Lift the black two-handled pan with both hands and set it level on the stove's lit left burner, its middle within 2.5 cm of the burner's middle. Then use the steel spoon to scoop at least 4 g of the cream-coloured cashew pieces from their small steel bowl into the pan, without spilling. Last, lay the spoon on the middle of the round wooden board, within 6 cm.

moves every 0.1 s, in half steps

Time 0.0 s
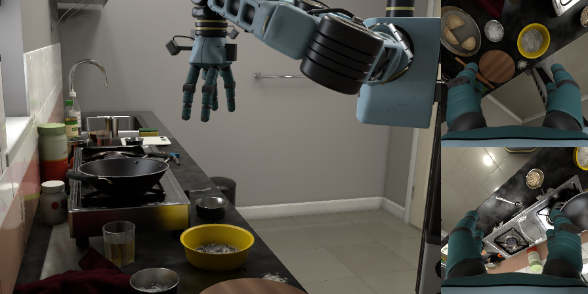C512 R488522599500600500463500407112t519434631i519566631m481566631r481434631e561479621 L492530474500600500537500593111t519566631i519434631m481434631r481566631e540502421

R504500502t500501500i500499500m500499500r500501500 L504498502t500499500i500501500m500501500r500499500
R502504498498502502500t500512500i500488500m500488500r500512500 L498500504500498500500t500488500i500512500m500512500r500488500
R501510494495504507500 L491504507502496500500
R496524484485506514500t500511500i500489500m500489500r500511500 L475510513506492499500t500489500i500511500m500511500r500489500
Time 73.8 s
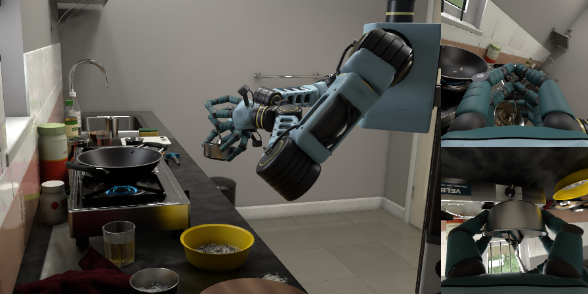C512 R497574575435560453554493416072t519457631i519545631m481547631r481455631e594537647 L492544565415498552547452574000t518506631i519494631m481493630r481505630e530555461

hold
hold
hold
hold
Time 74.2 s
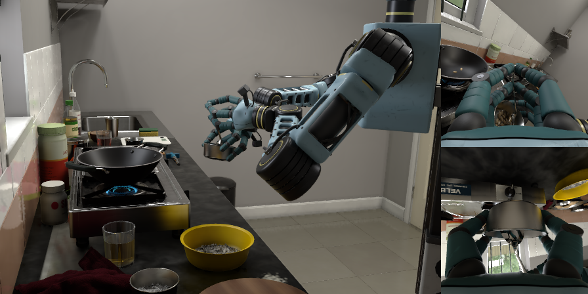C512 R497574575435560453554493416072t519457631i519545631m481547631r481455631e594537647 L492544565415498552547452574000t518506631i519494631m481493630r481505630e530555461

hold
hold
hold
hold
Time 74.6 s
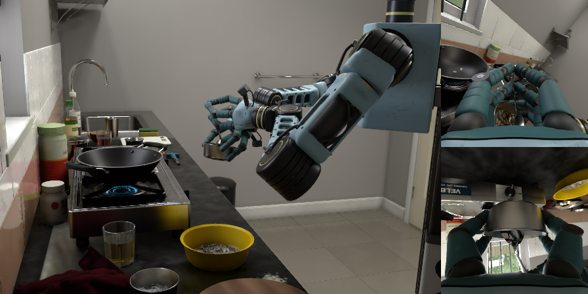C512 R497574575435560453554493416072t519457631i519545631m481547631r481455631e594537647 L492544565415498552547452574000t518506631i519494631m481493630r481505630e530555461

hold
hold
hold
hold
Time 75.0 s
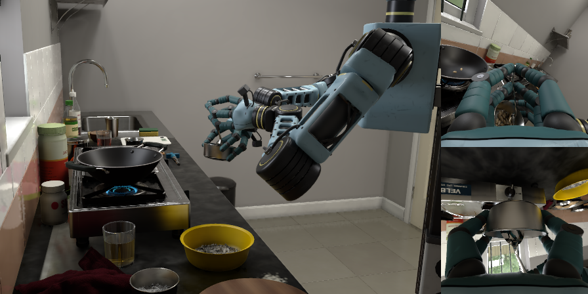C512 R497574575435560453554493416072t519457631i519545631m481547631r481455631e594537647 L492544565415498552547452574000t518506631i519494631m481493630r481505630e530555461

hold
hold
hold
hold
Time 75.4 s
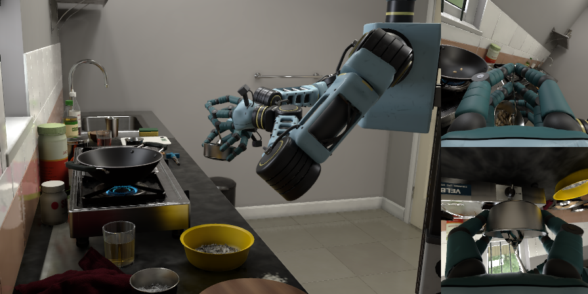C512 R497574575435560453554493416072t519457631i519545631m481547631r481455631e594537647 L492544565415498552547452574000t518506631i519494631m481493630r481505630e530555461

hold
hold
hold
hold
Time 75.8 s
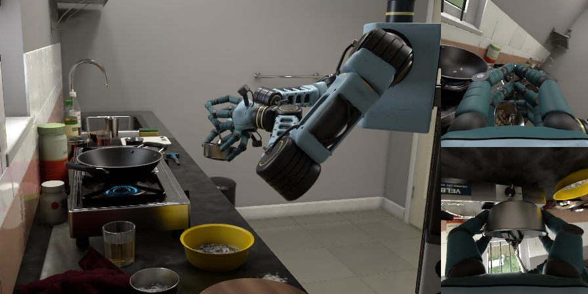C512 R497574575435560453554493416072t519457631i519545631m481547631r481455631e594537647 L492544565415498552547452574000t518506631i519494631m481493630r481505630e530555461

hold
hold
hold
hold
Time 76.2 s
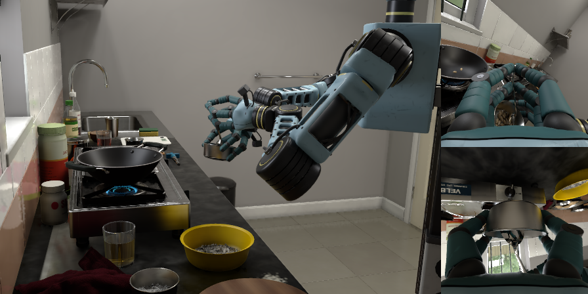C512 R497574575435560453554493416072t519457631i519545631m481547631r481455631e594537647 L492544565415498552547452574000t518506631i519494631m481493630r481505630e530555461

hold
hold
hold
hold
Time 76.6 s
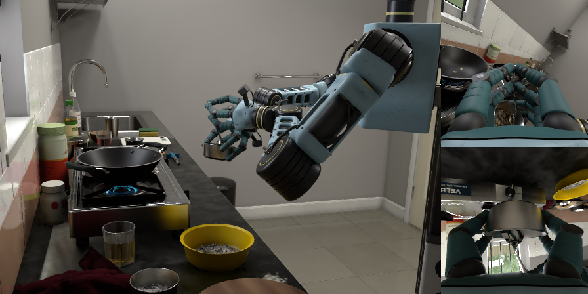C512 R497574575435560453554493416072t519457631i519545631m481547631r481455631e594537647 L492544565415498552547452574000t518506631i519494631m481493630r481505630e530555461

hold
Li501531479r501477486
hold
hold
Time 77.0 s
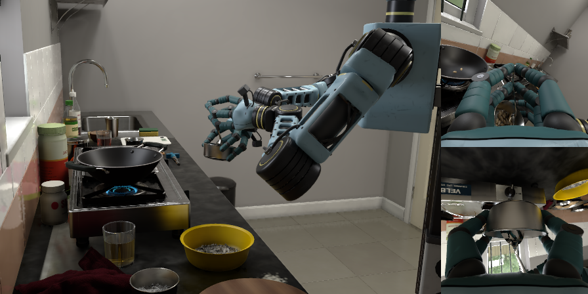C512 R497574575435560453554493416072t519457631i519545631m481547631r481455631e594537647 L492544565415498552547452574000t518506631i519494631m481493630r481505630e530555461

hold
hold
hold
hold
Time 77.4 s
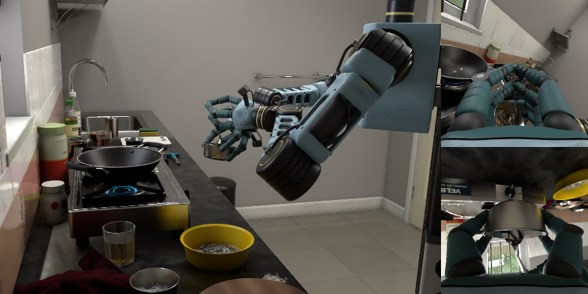C512 R497574575435560453554493416072t519457631i519545631m481547631r481455631e594537647 L492544565415498552547452574000t518506631i519494631m481493630r481505630e530555461

hold
hold
hold
hold
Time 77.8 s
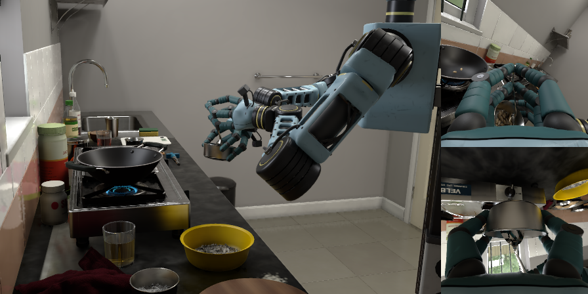C512 R497574575435560453554493416072t519457631i519545631m481547631r481455631e594537647 L492544565415498552547452574000t518506631i519494631m481493630r481505630e530555461

hold
R499494492508498495500 L501506492505500493500
R497492490515498490500 L496512482515500488500
R494492487530498481500 L486522467530500479500
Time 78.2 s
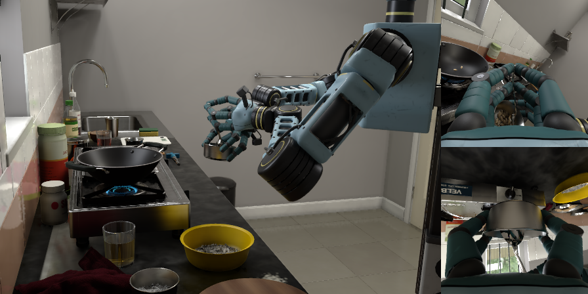C512 R497574575438565456554495416072t519457631i519545631m481547631r481455631e592537646 L491545564414498552544447572000t518506631i519494631m481493630r481505630e530555460

R494494487541498473500 L479532458543500471500
R494492487551500468500 L472542451553500466500e525494449
R494492487555500466500 L472550449558502461500e527492449
R495492489559500465500 L475558453560502461500e529496455
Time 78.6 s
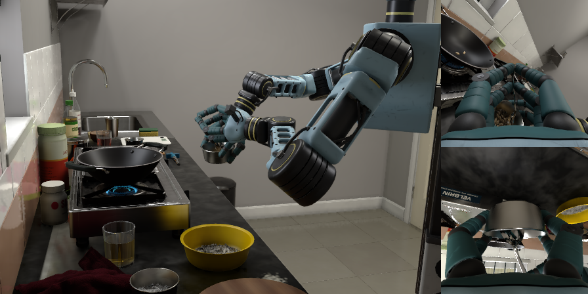C512 R496574574450582474555507417072t519457631i519545631m481547631r481455631e580533641 L487551556414498551534424555000t518506631i519494631m481492630r481505630e534554452

R495494489559500465500 L479564458562502459500e532500462
R495494489561500465500 L484568466562500459500e533506474
R495496489561500465500 L489572471562500459500e532510482
R495496489559500465500 L492574479560500461500
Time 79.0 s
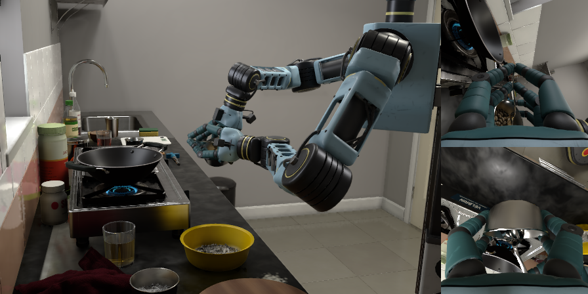C512 R496575574471595509559525423072t519457631i519545631m481547631r481455631e564525629 L482563548413500550512403519000t518506631i519494631m481492630r481505630e540554446

R495496489555500468500 L496574484558502463500
R497496490545500473500 L499566492553502466500
R499498492534500480500 L502556498545502471500
R499498494521500490500 L504542502538502476500
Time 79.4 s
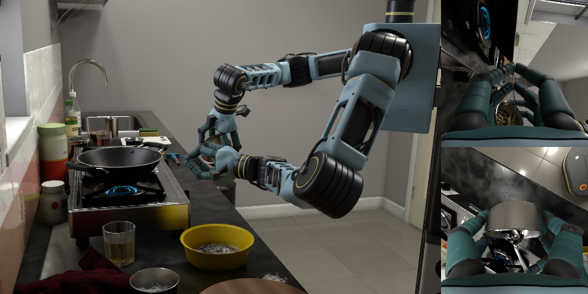C512 R496575573485594531563533430072t519457631i519545631m481547631r481455631e555521614 L481573546413500550495400492000t518506631i519494631m481492630r481505630e545557445

R500500498511500495500 L506534503530502481500
L504524502524502483500
R500500500500500502500 L502516498519502488500
R500500500496500504500 L495502491509500495500i501530479m501530480r501478487
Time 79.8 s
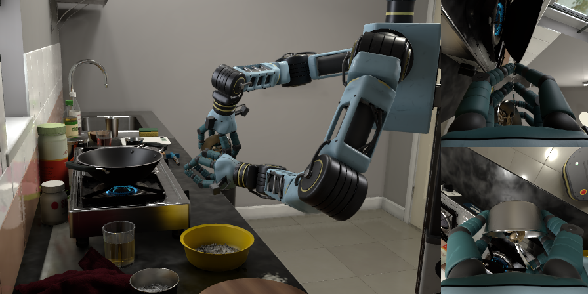C512 R496574573487593535564534432072t519457631i519545631m481547631r481455631e554520611 L481579545414501551485404477000t518506631i519494631m481492631r481505630e547559446

R500500502491500507500 L490492481500500500500
R502500504487500509500 L487482477492500505500
R502498504485500510500 L487478473491500505500e483472476
R504496504485500510500 L485476473489500507500e483472476
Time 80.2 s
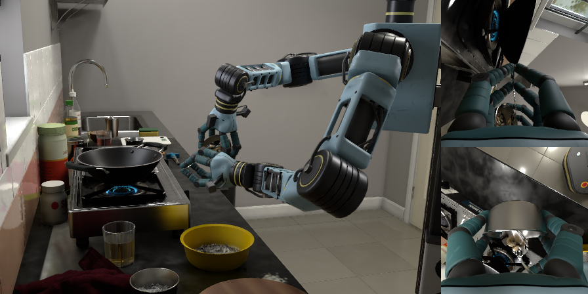C512 R495575573483594528563533429072t519457631i519545631m481547631r481455631e555521615 L478576541414501551487403480000t518506631i519494631m481493630r481505630e546556443

R504496502485500510500 L487474475489500507500
R504498502489500507500 L490478481491500507500
R502498502491500505500 L494482487494500505500
L497490492
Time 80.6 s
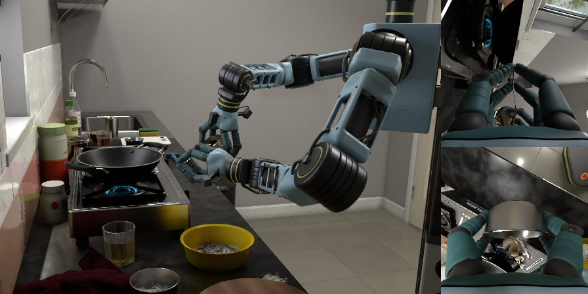C512 R495574573479595522561530427072t519457631i519545631m481547631r481455631e557522619 L476573538414501551491402485000t518506631i519494631m481493630r481505630e544552439

hold
hold
hold
hold
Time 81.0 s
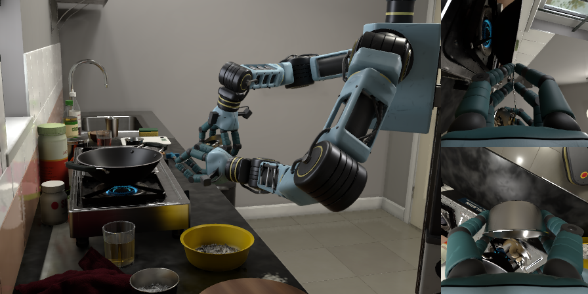C512 R495574573479595521561530427072t519457631i519545631m481547631r481455631e557522620 L476573538414501551491401486000t518506631i519494631m481493630r481505630e544552439

hold
R504500504 L502498504
hold
hold
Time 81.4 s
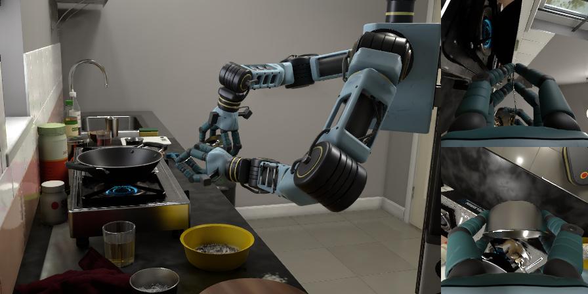C512 R495575574479595521561530427072t519457631i519545631m481547631r481455631e558522620 L476573538414501551491401486000t518506631i519494631m481493630r481505630e544552439

R502498502
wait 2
R504498504494500505500 L504486502491500505500
R507498505487502509500 L504470504481498512500
R509496507476502517500 L507446507466498522500
